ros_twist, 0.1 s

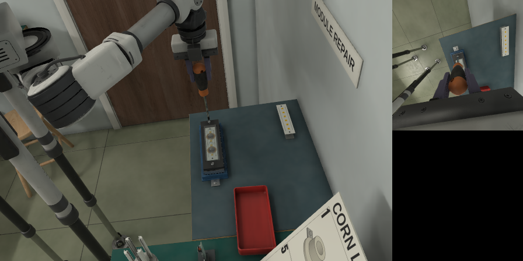R 615 -168 220, 0 0 -100, 89 -45 0, 33. Camera 358 -880 759, 20 69 -70, 89 -43 -16

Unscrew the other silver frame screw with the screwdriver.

twist: {linear: {x: -0.001, y: -0.005, z: 0.002}, angular: {x: -0.01, y: 0.00, z: -2.21}}
gripper: {position: 0.024}
